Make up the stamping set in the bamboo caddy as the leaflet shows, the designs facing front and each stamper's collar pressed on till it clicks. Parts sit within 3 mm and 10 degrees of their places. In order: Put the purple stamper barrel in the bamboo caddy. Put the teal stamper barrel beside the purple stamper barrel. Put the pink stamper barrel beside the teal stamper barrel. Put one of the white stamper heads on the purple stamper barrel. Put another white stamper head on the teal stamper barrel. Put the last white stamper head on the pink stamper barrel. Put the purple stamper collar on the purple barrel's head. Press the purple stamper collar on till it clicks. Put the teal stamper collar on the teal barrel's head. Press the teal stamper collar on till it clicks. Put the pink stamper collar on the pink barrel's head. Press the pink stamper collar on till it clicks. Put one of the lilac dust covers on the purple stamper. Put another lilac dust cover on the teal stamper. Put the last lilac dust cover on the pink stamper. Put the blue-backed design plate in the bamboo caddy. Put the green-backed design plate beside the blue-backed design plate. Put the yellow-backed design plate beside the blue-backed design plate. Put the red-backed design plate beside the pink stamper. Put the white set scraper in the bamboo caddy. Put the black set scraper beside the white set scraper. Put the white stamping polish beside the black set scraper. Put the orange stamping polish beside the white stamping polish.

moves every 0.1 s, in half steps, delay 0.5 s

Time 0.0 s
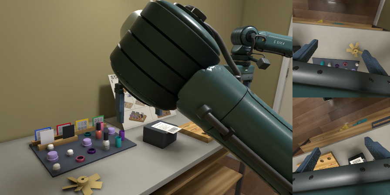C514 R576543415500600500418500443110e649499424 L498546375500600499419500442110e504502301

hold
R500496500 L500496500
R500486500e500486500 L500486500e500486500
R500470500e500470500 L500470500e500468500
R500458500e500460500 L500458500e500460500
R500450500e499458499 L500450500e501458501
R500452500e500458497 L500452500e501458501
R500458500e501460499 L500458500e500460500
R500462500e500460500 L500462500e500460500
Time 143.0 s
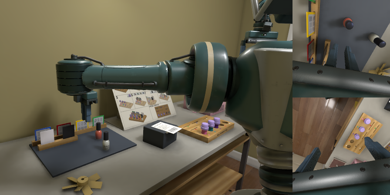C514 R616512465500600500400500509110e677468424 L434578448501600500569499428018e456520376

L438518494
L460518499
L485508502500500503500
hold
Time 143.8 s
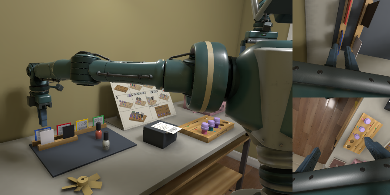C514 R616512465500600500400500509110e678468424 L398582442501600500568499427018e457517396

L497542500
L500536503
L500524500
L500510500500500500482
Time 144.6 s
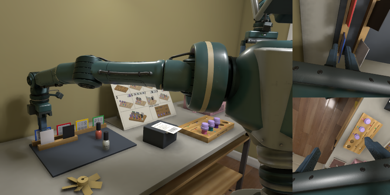C514 R616512465500600500400500509110e677468424 L398591441500600500568500427018e458520400

hold
L500496500
L500474500
L506450500
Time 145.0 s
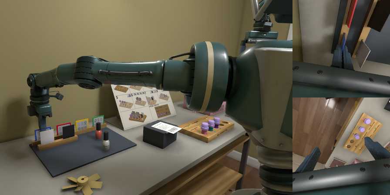C514 R616512465500600500400500509110e677468424 L398591441500600500568500427001e458520400

L524438501
L544436503
L567432508
L585434514e498512441
L600454522500500500500e500516456
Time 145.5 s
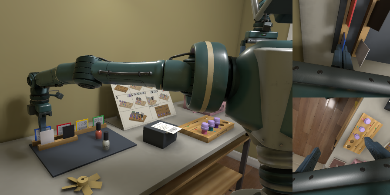C514 R616512465500600500400500509110e677468424 L398587441500600500568499427001e457518397

L606478527
L617490536
L624496540
L629498546
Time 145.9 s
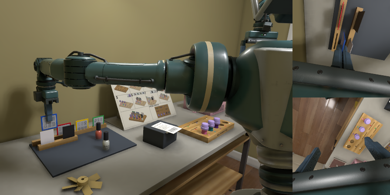C514 R616512465500600500400500509110e677468424 L410573443500600500569500427001e456519382

L628500548500498497500
L629500549
L629500549
L626500552
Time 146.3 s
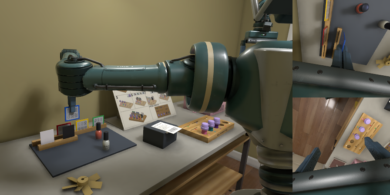C514 R616512465500600500400500509110e677468424 L434567449499600500569501427001e456520378

L624500552
L624500552e520480584
L626498552e527474591
L622496554501498499500e536474596
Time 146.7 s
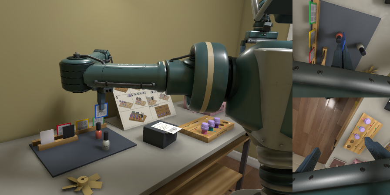C514 R616512465500600500400500509110e677468424 L462567460499600500569501428001e456517387

L624498555e546478600
L624498555e554478597
L621500552e563484594
L619502554500498500500e574492594
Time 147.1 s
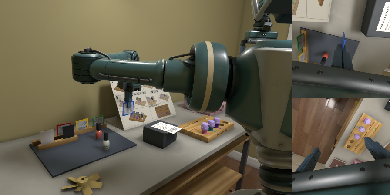C514 R616512465500600500400500509110e678468424 L489567471500600500569500428001e460513405

L619510554e582492588
L621524555
L617536554501500499500
L614540554
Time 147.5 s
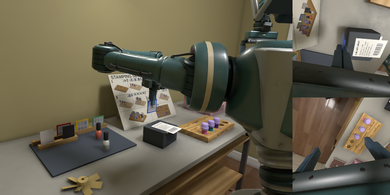C514 R616512465500600500400500509110e677468424 L513566482500600500570500429001e468509422

L611542554
L599540549
L578538540
L548538525501500499500
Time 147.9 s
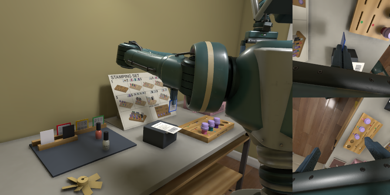C514 R616512465500600500400500509110e677468424 L543570496499600499571500429001e492509446

L523538513
L507526507
L500510503500500500500
L499500501
